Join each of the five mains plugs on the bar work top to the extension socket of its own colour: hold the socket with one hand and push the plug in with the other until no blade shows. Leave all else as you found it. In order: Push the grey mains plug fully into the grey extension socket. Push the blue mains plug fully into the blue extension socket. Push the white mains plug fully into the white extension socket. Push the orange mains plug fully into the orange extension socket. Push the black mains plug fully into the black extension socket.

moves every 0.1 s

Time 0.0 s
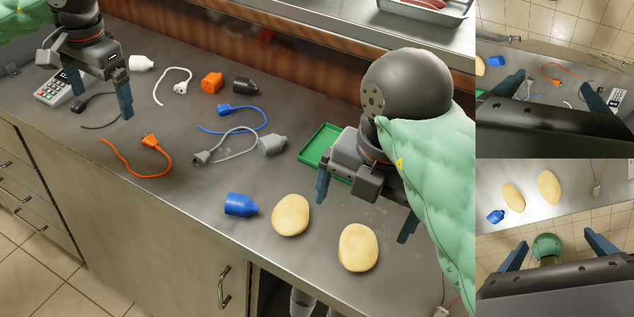C546 R545621339500600500584500445110e578621230 L442619399500600500416500555110e330618411

R499498499 L499499499
R499496499 L498497499
R498492500e500496505 L498493500e503497501
R498487500e500490506 L498487500e503491501
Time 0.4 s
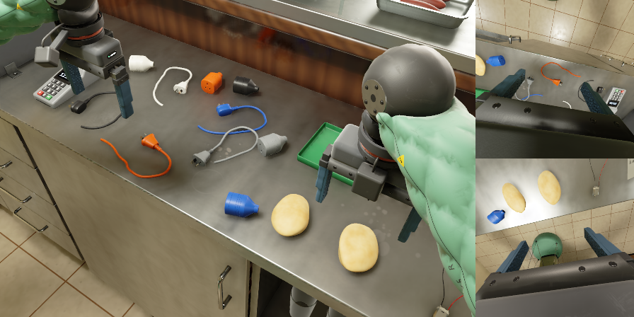C546 R545619339500600500584500445110e578620230 L442617399500600500416500555110e330618411

R498481499e500484505 L499481499e504485501
R499477499e500481505 L499477499e505482501
R499471499e499478507 L499471499e505479501
R498472500e499479507 L498472499e505479501
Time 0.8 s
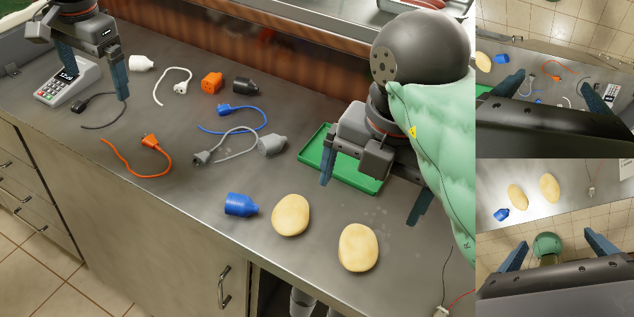C546 R545609339500600500584500445110e578611231 L442607399500600500416500555110e330609411

R498474500e499480507 L499475499e505481501
R499478500e500481506 L499479500e504483501
R499477499e500480505 L499478500e504482501
R499477499e500480505 L498477499e504481501
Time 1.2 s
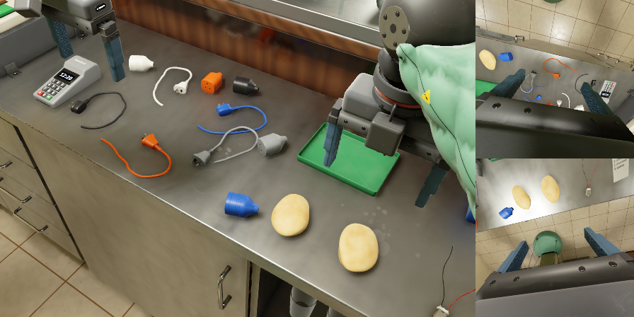C546 R545601339500600500584500445110e578602231 L442599399500600500416500555110e330599411

R498477499e500481506 L498476499e504481501
R498477499e500480506 L499476499e504481501
R499476500e500479506 L499477499e504480501
R499475500e499478506 L499476499e504480501
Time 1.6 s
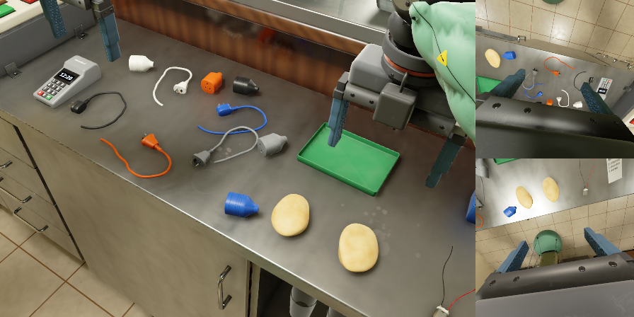C546 R545591339500600500584500445110e578592231 L442589398500600500416500555110e330590411

R498477499e500481506 L498478500e504482501
R498477499e500481506 L498477500e504482501
R499476499e500480506 L499476499e504481501
R499476499e499480506 L499476499e505481501
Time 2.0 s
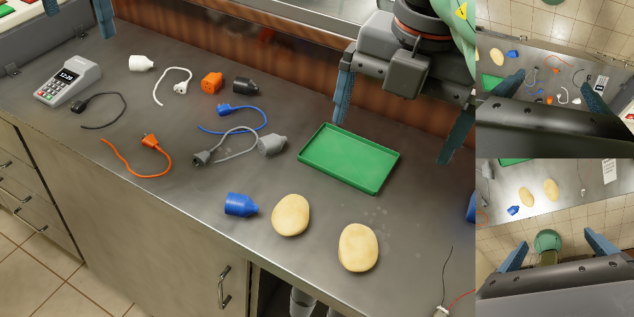C546 R545581339500600500584500445110e578583231 L442579399500600500416500555110e330581411

R498478499e499482506 L498479499e504484501
R498481500e500484506 L498482499e504486501
R498484500e500485506 L499484499e504487502
R499487500e501487505 L499487500e503488502
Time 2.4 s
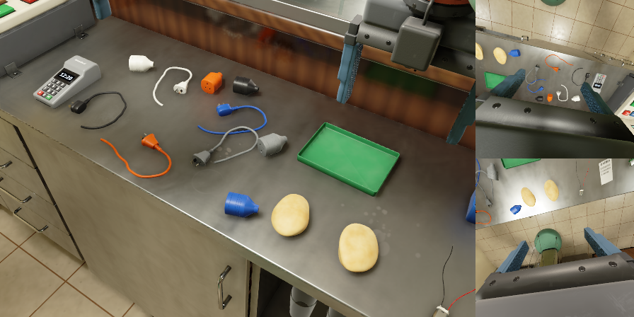C546 R545574339500600500584500445110e578575231 L442572399500600500416500555110e330573411

hold
R498497499
hold
hold
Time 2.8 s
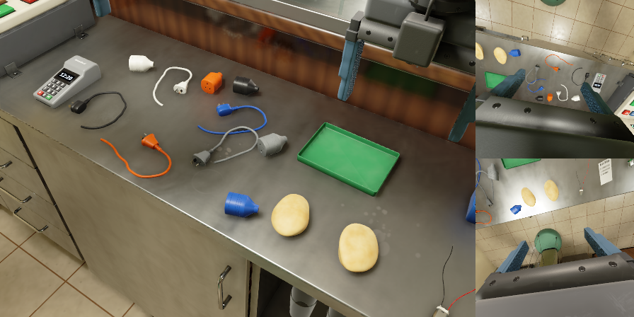C546 R545574339500600500584500445110e578573230 L442572399500600500416500555110e330571411

L498497499
R498498500500500500460 L498498499500500500460
R496507508499502501460e498495509 L502507500500500500460e501496499
R492518519498503502460e495486513 L508519503500501500460e498489497
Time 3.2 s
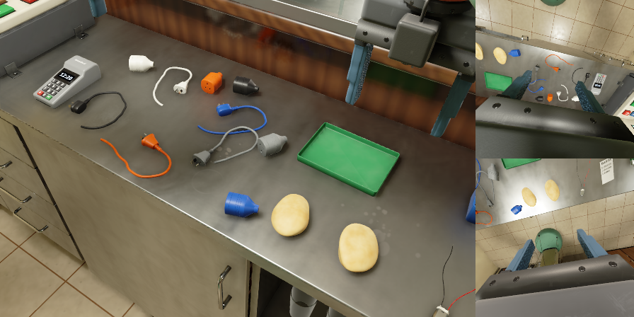C546 R544576341499600499583500444074e578572231 L443574399499600500416499555076e329570411

R490527530497505503474e492479518 L512529506499501500465e498487497
R489531535497506503500e491482525 L514534508499501500500e502487497
R488535538497507504500e492494534 L516538508499501500500e505484496
R488536538497507504500e493507540 L517539508499501500500e510494500
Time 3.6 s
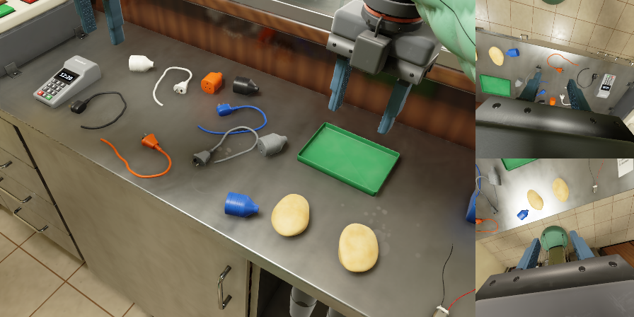C546 R540590356493600494578502437058e575565238 L450589402498600498417500556051e328563409

R488536538497507504500e493514543 L517539507499501500500e516507504
R487537538497506504500e492515544 L517540507499502501500e519517507
R488535537497506504500 L517539507e520519507
R488534536497506504500 L517537507499501500500
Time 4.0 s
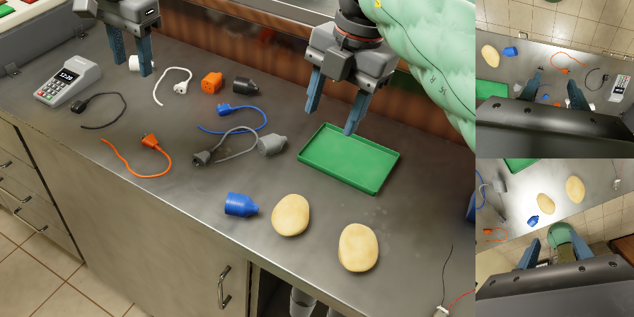C546 R535606373486599490571502430058e572570254 L458606406497600497418499558051e333567410

R488534535497507504500 L516537507499501500500
R487534536497507504500 L516537507499501500500
R487535537497507504500 L517539506499501500500
R488535538497506504500 L517539507499501500500e524521505
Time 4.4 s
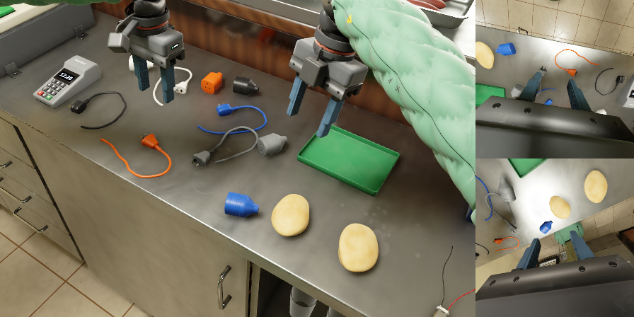C546 R531619386480597486565502424058e568578269 L464621409496600495419500559051e340575413

R489535537497506504500 L517539508500502500500e524520504
R488536537497506504500 L517539507500502501500e525520503
R488535536497507503500 L517538506499501501500e526523503
R488534537497507503500 L517537507499501500500e526522502
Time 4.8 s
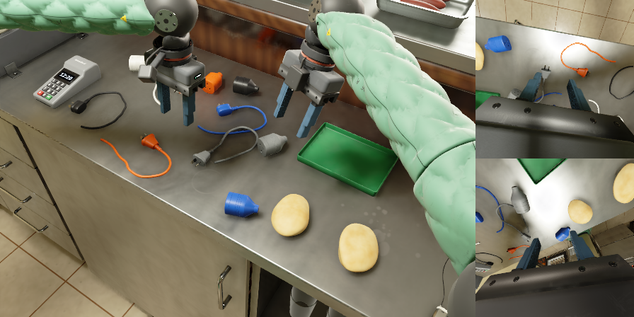C546 R526637405472595483556501417058e560586285 L473640413495600493421500561051e347582414

R488534537497507504500 L517538507499501500500
R489535536497506504500e467527546 L516538507
R490533534498506504500e467524542 L515535505500501500500
R490533530498506503500 L512532504500501500500e522531500
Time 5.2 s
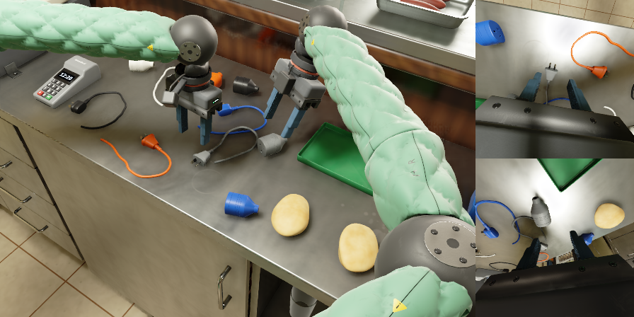C546 R522652420465592481548501412058e550594301 L479656416494600492421500562051e355589414

R493530521498505502500e470524533 L508526502500501500500
R495526511499503501500e478521523 L504522500
R498511504 L502509500
R500506499 L500505498500500500500
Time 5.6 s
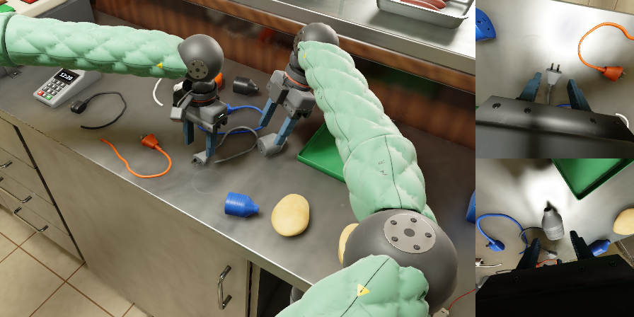C546 R520661425463591481545500411058e544601307 L481665417494599492422500562051e358597414

hold
hold
hold
hold
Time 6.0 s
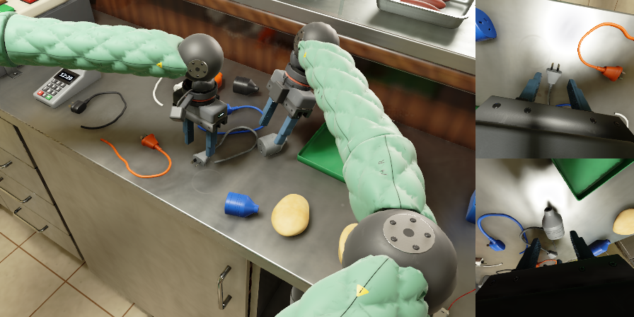C546 R520661425463591481545500411058e544601308 L481664417494599492422500562051e358597414

R500498498
R500497497 L501497498
hold
hold
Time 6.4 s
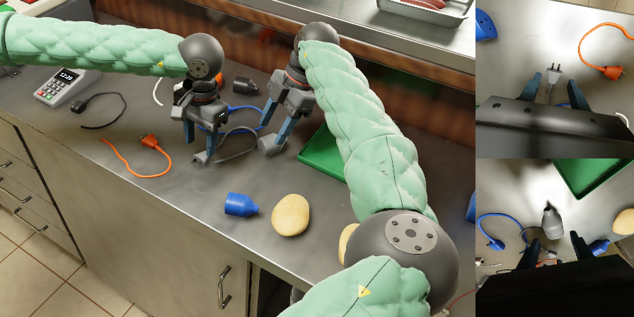C546 R520661425463591481545500411058e544601307 L481664417494599492422500562051e358597414

hold
R500508498500500501500 L500507498
R500517498 L501515498
R499522497500500501500 L501519498500500501500
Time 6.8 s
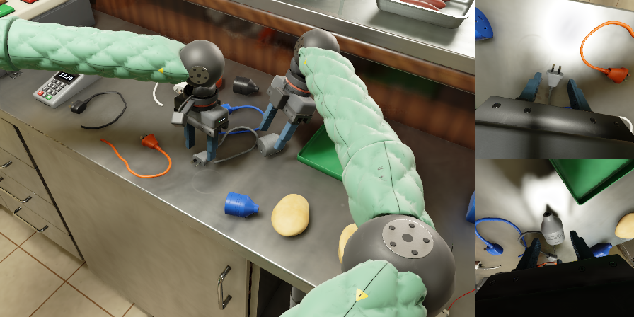C546 R520666425462590481545500411058e544603307 L481668417494599492422500562051e358599414

R498520498 L501517499
R498516497 L500513498
R498511497 L500509498
L500504498
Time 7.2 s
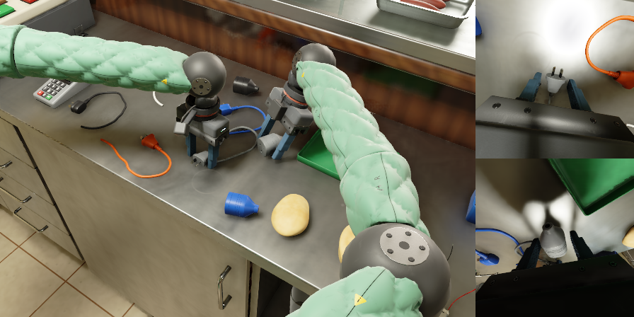C546 R520672424462590481545500411058e544607307 L481674417493599492422500562051e359602414

R499500498
hold
R500499499500500500460 L500498498500500500460
R500499499500500500460 L500499498500500500460
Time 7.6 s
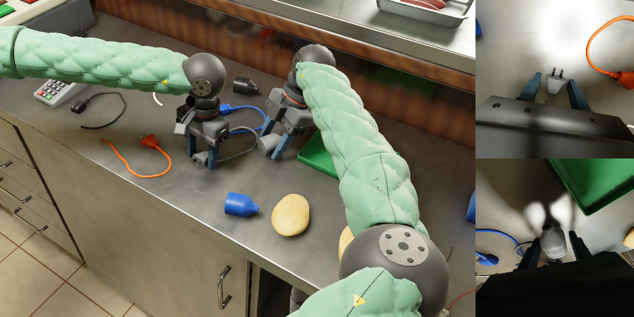C546 R519672424462590481545500411044e544607307 L481674416493599492422500562051e359602414

R500499499500500500460 L500499499500500500460
R500498498500500500490 L500498499500500500460
R500498498500500500490 L500498499500500500490
R500498498500500500490 L500498499501500500490
L500498499501500500490
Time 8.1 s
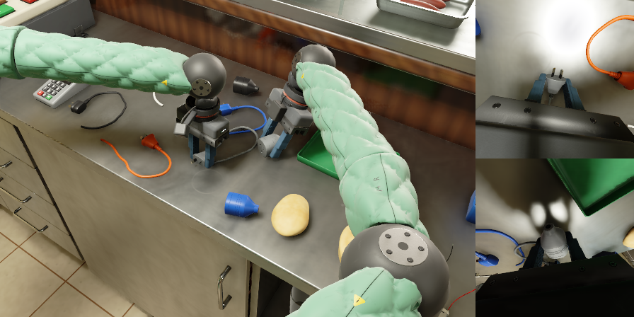C546 R519673424462590481545500411041e544607307 L481674417493599492422499562035e359602414

L500498498
hold
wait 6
R499498499 L499498499
hold
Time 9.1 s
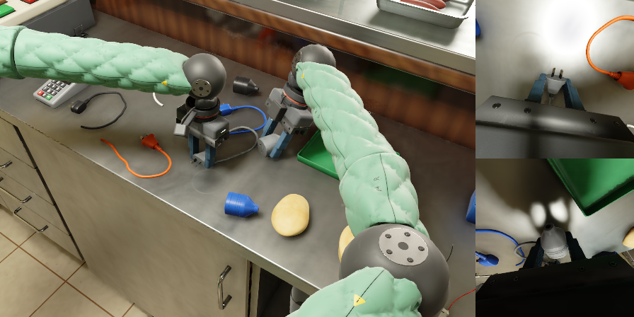C546 R519672424462590481545500411041e544607307 L481674416493599492422499563035e359602414

hold
hold
R500486498501500500500 L500480498
R500475498502499500500 L500462498
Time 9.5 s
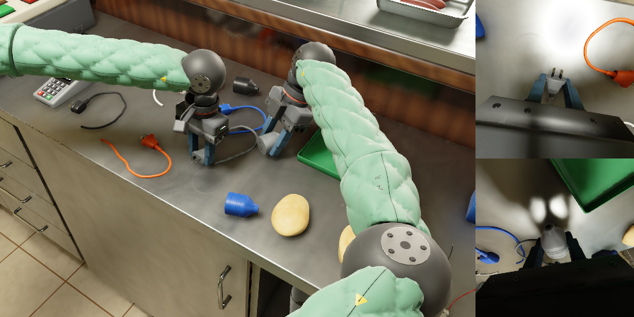C546 R519669424462590481545501411041e544606307 L481670416493599492422499563035e359601414

R500471497505497498500 L500450498499499501500
R500474497508495497500 L499451498496498502500e510482498
R500473497511494496500 L500461497492496504500
R500473496512493496500e507488492 L501473495488494505500
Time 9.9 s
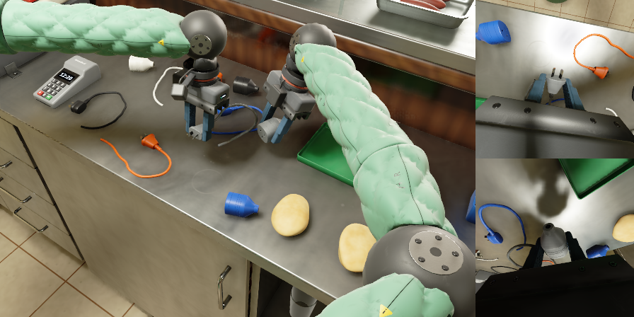C546 R519659423467594490552510415041e548601302 L481652416490598484419501559035e359592414

R501472496513492496500e508486491 L502478494484493507500
R500471496513492496500 L502478494483492507500
R499473494513493496500 L502479493484492507500
R499469494513493496500 L503476493484492507500
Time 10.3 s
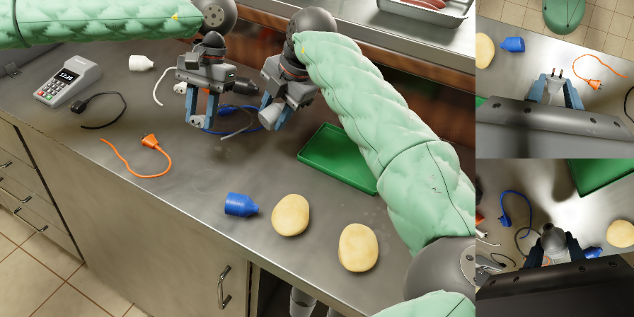C546 R519649422473596503561520423041e555593294 L482644414484591462413506550035e365593413

R498471494512493496500 L504477491484492508500
R499470494513492496500 L505477492483491508500
R499471494513492496500 L507477492483492507500e528499495
R498471494513492496500 L508478492483492507500e526494494
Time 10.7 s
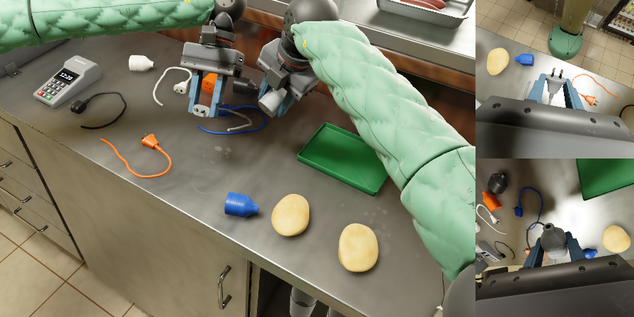C546 R519636420478595520571530437041e560589285 L485634410481575437407506536035e371593412

R498471494513493496500 L510477491484492507500
R498470494513493496500 L510479491484492508500
R498470494513493496500e506495489 L511479491483491508500
R497469495513492496500 L512479491483491507500
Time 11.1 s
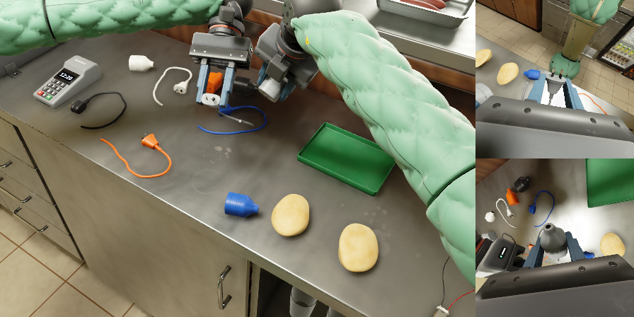C546 R519624418481591536579536451041e565585277 L490625407482556419403502523035e378594411

R497470495513492496500 L512480491483492507500
R497470494513493496500 L513481492483492507500
R498470494513493496500 L514482492483492507500
R497468494513492495500e502504498 L515481491483491507500e521515494
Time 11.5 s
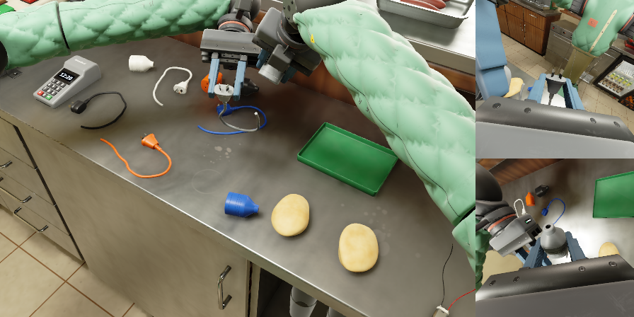C546 R518612416481584551586539468041e568583270 L496618404488533406401496511035e383599410

R497470494512492495500e504501491 L514480492483491507500
R496470494513493496500e504500491 L513480493484492507500
R496469494513493496500e505502489 L514480493483492507500
R496469494513492496500e504505491 L515480493483491508500e514525494
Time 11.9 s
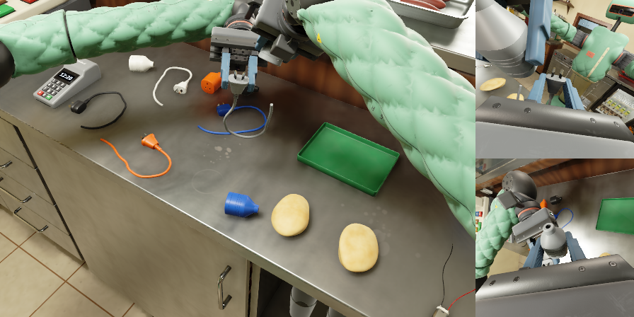C546 R517600413481575563592537484041e571581263 L503610401497509400401487501035e385602409

R497468494513492496500 L515480495483491508500
R496469494513492496500 L514480496483491507500
R495470493513493495500 L513479497483491507500
R494473493512493496500 L511479498484492506500
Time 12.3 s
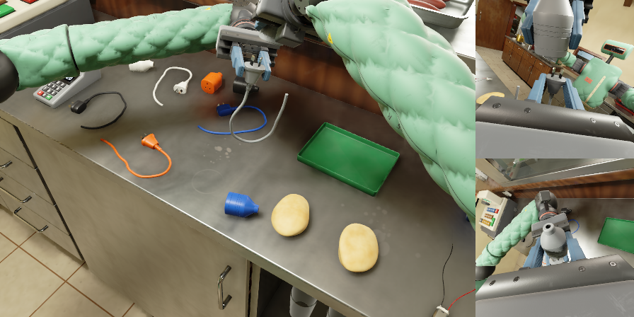C546 R516589411478565573594533499041e573582256 L509603400509489401403477494035e384610409

R493482493509495497500 L509479500488494505500
R494494494506497498500 L506482502493496503500
R496499496 L502489502
R497500499501499500500 L500495500
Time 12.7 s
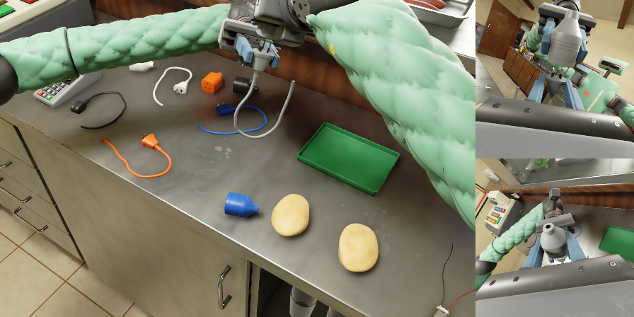C546 R515585409476558577595530507041e575583253 L512597400516477404405471491035e383611409

R497499500 L498498500499500500500
hold
hold
hold
hold
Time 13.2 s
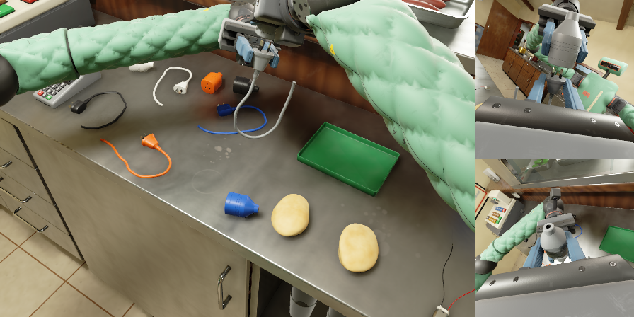C546 R515585409475558577595530508041e575584253 L512597400516477404405471492035e383612409

R497498500 L498498499
L497498499
R497498501
R497498500 L497498500
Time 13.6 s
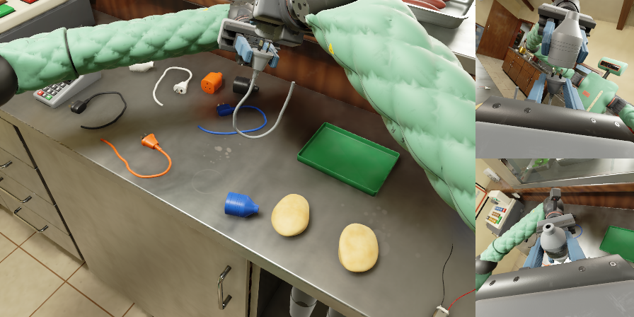C546 R514585409475558577595530508041e575584253 L512597400516477404405471492035e383612409

hold
hold
L498497499501498501500
L498495499501497502500
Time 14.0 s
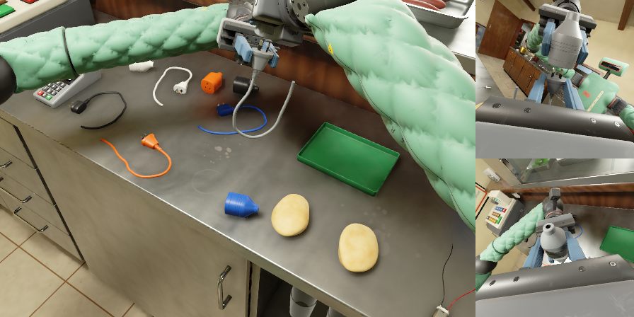C546 R514585409475558577595530508041e574583253 L512596400517478404405470490035e382611410

L498494500501497501500
L499494500
L500494501e515498497
Re498502507 L500494500
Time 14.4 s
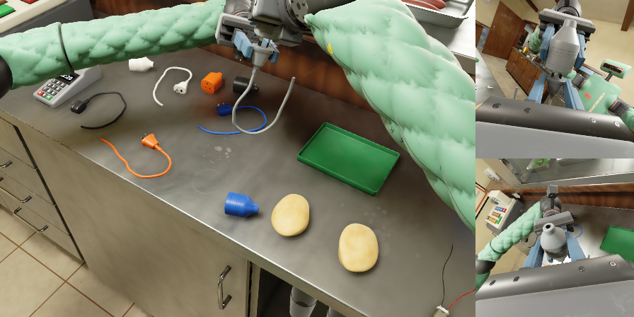C546 R514585409475558577595530508041e575584253 L512595401519478404405470488035e381610410

L500494500
L499493500
L499494501
L499493502
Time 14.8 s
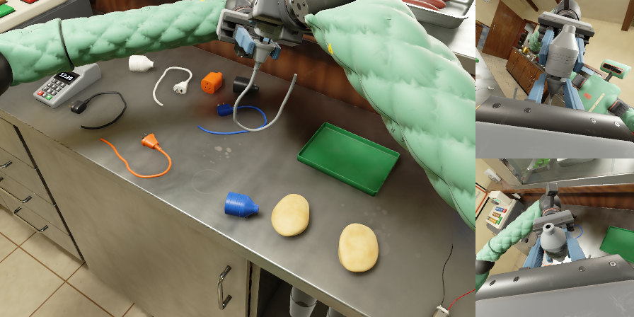C546 R514585409475558578595530508041e574583253 L512593401519479404406470488035e382608410

L499495501
hold
hold
L499494501
L500491502
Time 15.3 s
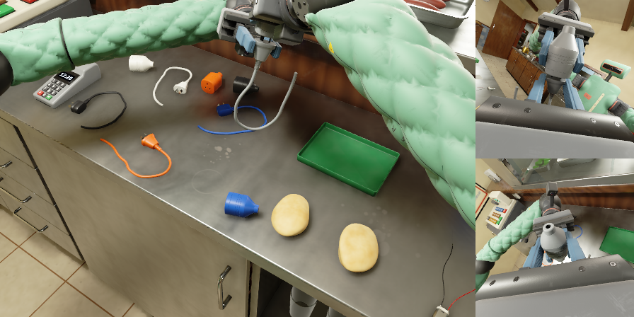C546 R514584409475558578595530508041e574583253 L513592401519479404406470488035e382607410

L501489503
L500489503
L500488503
L501487504
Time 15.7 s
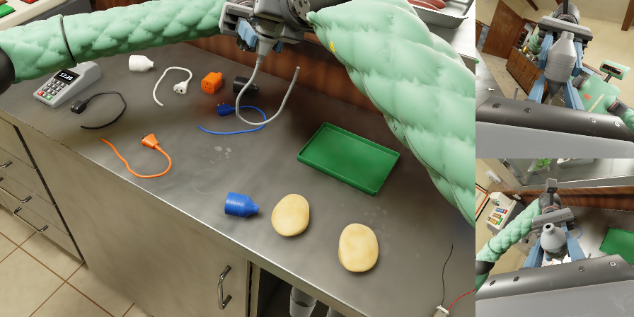C546 R515584410476557578595530508041e574583253 L513590402519479404405470488035e383606409

L501486504
L501485504
hold
hold
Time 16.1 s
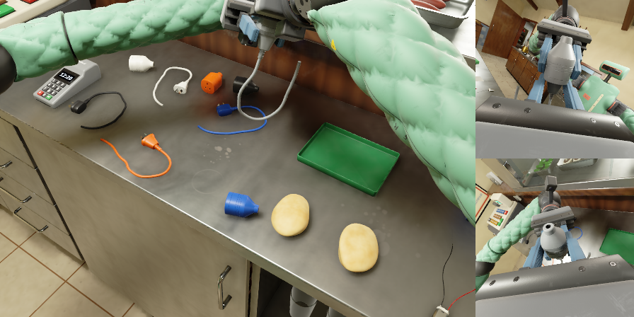C546 R515583410476557579595530508041e575582253 L514588402518480404405470488035e385605409

L499494502
L498498501
L497502500
L496504499
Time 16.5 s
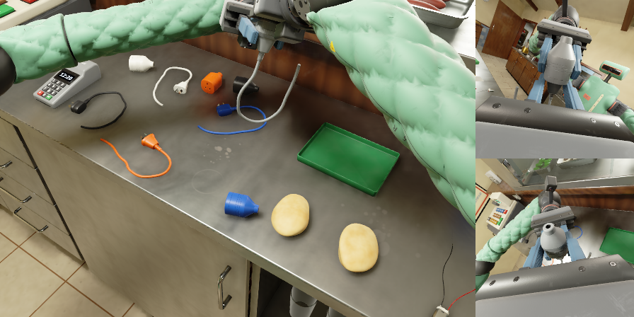C546 R515584410475557578595530508041e574583253 L514589402519479404405470488035e384606409

L496504499
L496503499
hold
R499497499 L498500500
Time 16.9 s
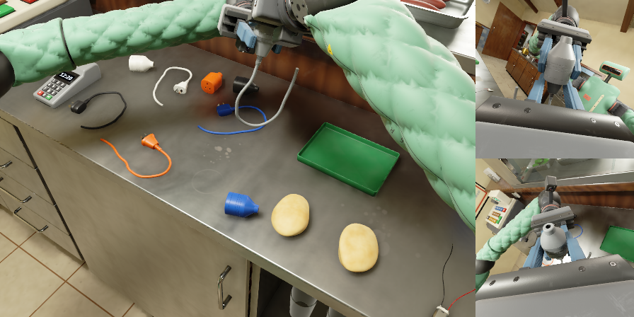C546 R514585409475558577595530508041e574583253 L513591402519478404405470488035e383608410

L499498500
L499496501
hold
hold
